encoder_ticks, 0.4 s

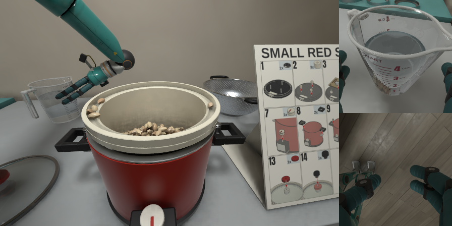R joints 100 89 -74 100 105 -99 120, 437 -380 311, -1 -5 -100, 7 -100 4, 40, tips 0 -29 146, 12 28 147, -12 28 146. L joints 79 80 -115 70 -91 103 66, 234 662 105, -80 41 -43, 45 89 0, 126, tips 0 75 146, 12 -74 146, -12 -73 146. Torso joints 474. Base. Head 46 29. Camera 171 65 272, 61 63 -48, 72 -70 0
3188,3065,1208,3186,3248,927,3412,40,0,-29,146,12,28,147,-12,28,146,2943,2956,740,2841,1016,3217,2803,126,0,75,146,12,-74,146,-12,-73,146,474,0,0,2048,2570,2377

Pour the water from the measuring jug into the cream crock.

3188,3065,1207,3186,3248,927,3412,40,0,-29,146,12,28,147,-12,28,147,2898,2986,731,2866,1004,3163,2809,126,0,75,146,12,-74,146,-12,-74,146,474,0,0,2048,2569,2377
